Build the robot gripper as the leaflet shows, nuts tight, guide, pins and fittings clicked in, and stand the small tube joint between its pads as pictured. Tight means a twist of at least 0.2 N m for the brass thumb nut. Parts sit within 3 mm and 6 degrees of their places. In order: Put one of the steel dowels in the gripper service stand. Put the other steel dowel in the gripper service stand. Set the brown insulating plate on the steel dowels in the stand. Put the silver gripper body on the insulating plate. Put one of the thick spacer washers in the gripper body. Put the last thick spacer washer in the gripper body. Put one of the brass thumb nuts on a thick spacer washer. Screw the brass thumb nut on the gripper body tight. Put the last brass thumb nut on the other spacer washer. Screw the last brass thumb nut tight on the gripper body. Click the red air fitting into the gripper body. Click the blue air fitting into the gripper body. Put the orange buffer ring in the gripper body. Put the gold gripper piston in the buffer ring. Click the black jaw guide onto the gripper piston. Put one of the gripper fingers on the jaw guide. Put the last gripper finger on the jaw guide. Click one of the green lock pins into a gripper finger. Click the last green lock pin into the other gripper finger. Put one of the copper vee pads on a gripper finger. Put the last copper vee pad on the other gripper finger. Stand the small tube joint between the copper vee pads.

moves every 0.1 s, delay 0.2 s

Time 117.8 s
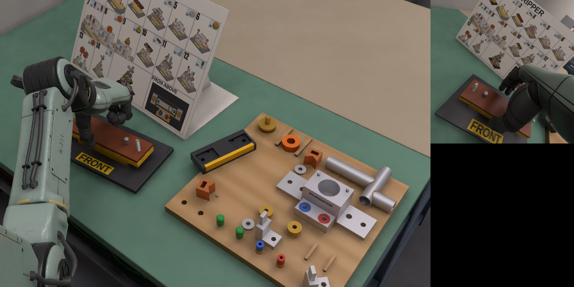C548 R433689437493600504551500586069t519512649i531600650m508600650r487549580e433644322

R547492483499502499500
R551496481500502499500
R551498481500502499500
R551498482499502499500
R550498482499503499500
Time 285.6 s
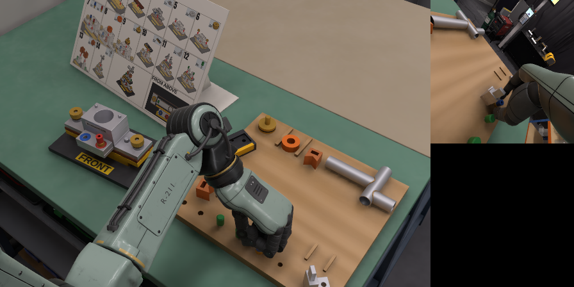C548 R511697370495599487591500459012t519534649i520578650m508552590r487549580e446647309

Ri501494500
Rt500505500i501494500
Rt500504500i501495500
Rt500504500i501494500
Rt500502500i500499500
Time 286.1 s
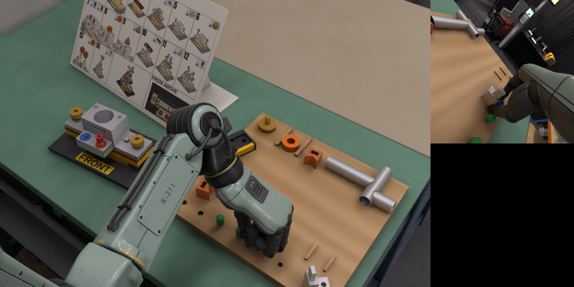C548 R511697370495599488591500459003t520540649i521572650m508552590r487549580e446647309

Rt500503498i500496498m500500499r500500499
Rt501507498i501492497m500500496r500500496
hold
Rm500500496r500500496
Rt500507498m500500496r500500497
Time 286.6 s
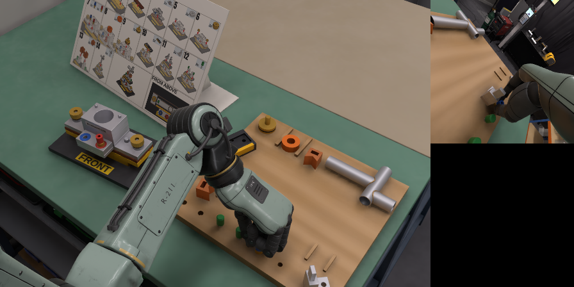C548 R511697370495599487591500459000t520542648i522570650m508552587r487549577e446647309

Rm500500496r500500497
Rm500500496r500501497
hold
Rt501506498m500500496r500501497
R500497500
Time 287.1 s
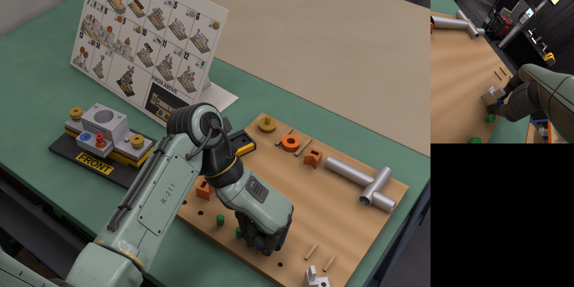C548 R511697370495599487591500459000t519542649i522570650m508552581r487549572e446647309

R500495500m500500497r500501497
R500492500m500501498
R500489500
R500482500500499500500m500501499r500501499
R498474501500498501500
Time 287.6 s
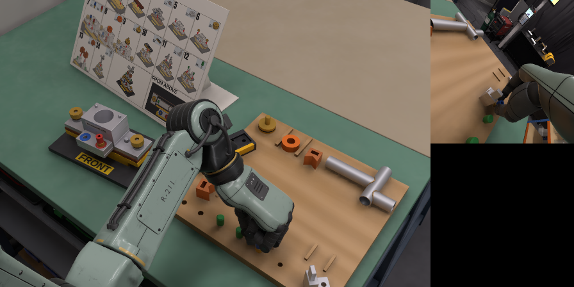C548 R511694370495599487591500459000t520542648i522570650m508553577r487551568e446647309

R492468505500493501500
R486467509499487500500
R482476511499484499500
R480486513500483500500
R480493514500482500500
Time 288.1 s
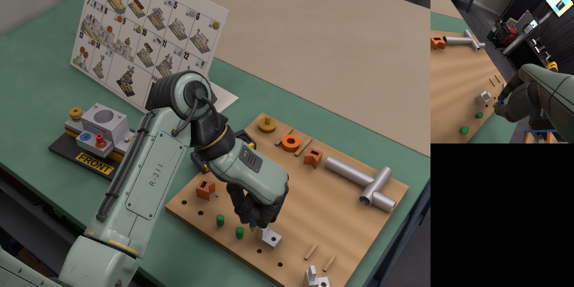C548 R507679373497599487596500473001t520542648i522570650m508554576r487552567e446647309

R481496513500482500500
R481497512500482500500
R480497513500482500500
R480497513500482500500
R481497513500482500500
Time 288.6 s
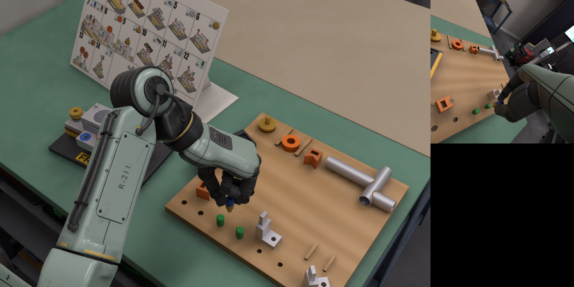C548 R497676380502599486600499507001t520542648i522570650m508554576r487552567e441648305

R480497513501482501500
R480497512501482501500
R481497512500482500500
R481497513500482500500
R480497513501482501500
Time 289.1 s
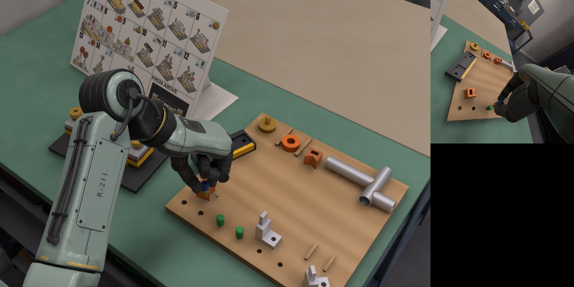C548 R486674387507599487592499540001t520542648i522570650m508554576r487552567e439649301

R481497512501482501500
R481497512501482500500
R481497512501482500500
R481497512500483500500
R480497513500482500500
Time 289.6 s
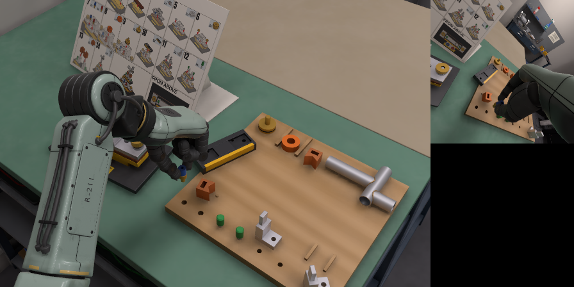C548 R476672395511599491572498569001t520542648i522570650m508554576r487552567e437649298

R480497513501482501500
R481497512501482501500
R481497512500482501500
R481497512500482500500
R482497512501482500500
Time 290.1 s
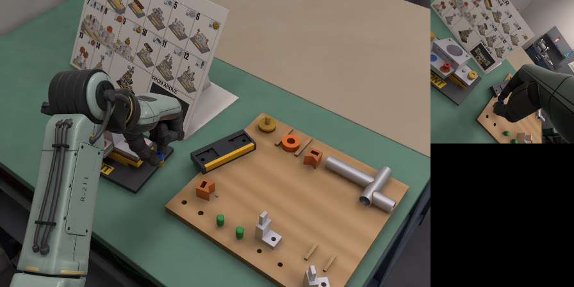C548 R465671402514599495544498590001t520542648i522570650m508554576r487552567e437649298

R482497512501482501500
R481497512500482501500
R481497512500482501500
R481497512501482501500
R481497513501482501500
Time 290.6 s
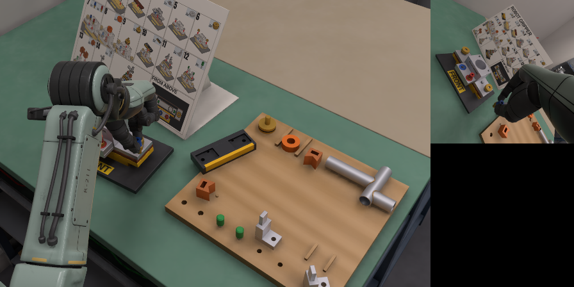C548 R454669409515599500511498599001t520542648i522570650m508554576r487552567e437649301

R481497512500482500500
R482497512500483500500
R482497512501483501500
R482498512500482501500
R482497512500482501500
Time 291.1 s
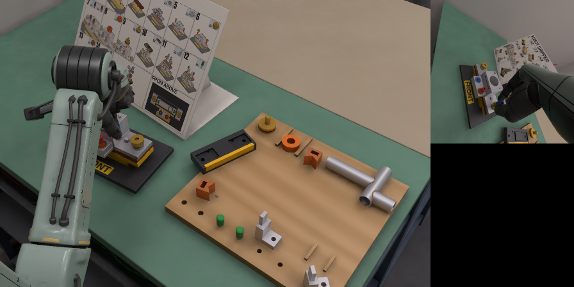C548 R444668416514599506477498597001t520542648i522570650m508554576r487552567e438648307

R481498512500482501500
R481499512500482501500
R482500513501482501500
R482502513501482501500
R482506512500482501500
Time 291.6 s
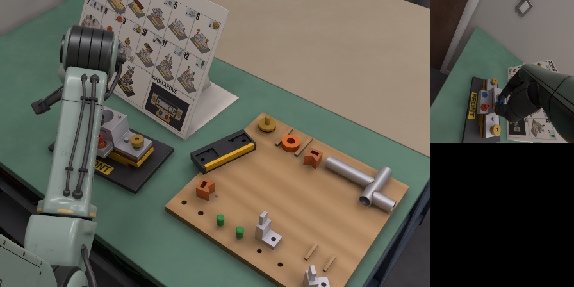C548 R434667423511599510445497584001t520542648i522570650m508554576r487552567e439645316

R483512511500484501500
R486516510500486500500
R492511505500492500500
R497503501500497501500
hold
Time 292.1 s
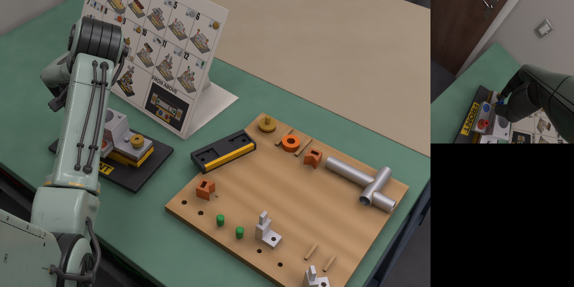C548 R425672430507599513423497564001t520542648i522570650m508554576r487552567e439642325

hold
R501511500t502507499
R500521501
R500516500
hold
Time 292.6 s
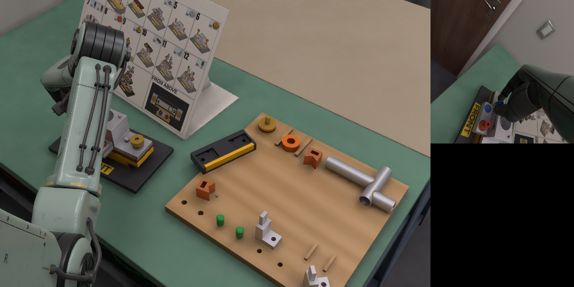C548 R424676430506599513422497563001t520542649i522570650m508554576r487552567e439642325

R500500499
hold
hold
R501502499
R501504498
